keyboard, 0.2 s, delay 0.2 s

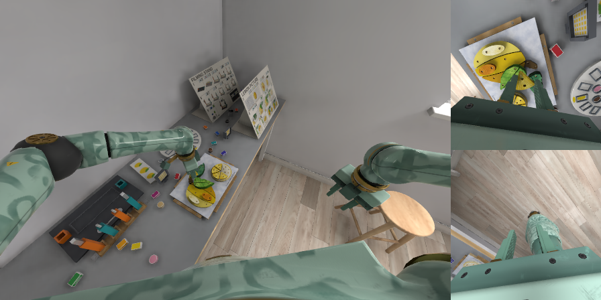R 364 475 188, 1 100 0, 47 -1 -89, 42. L -146 566 348, 0 100 0, -46 0 89, 34. Base. Head -8 50. Camera 668, 0 77 64, 100 0 0

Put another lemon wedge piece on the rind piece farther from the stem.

L> x13 B 16 -29 -2.8
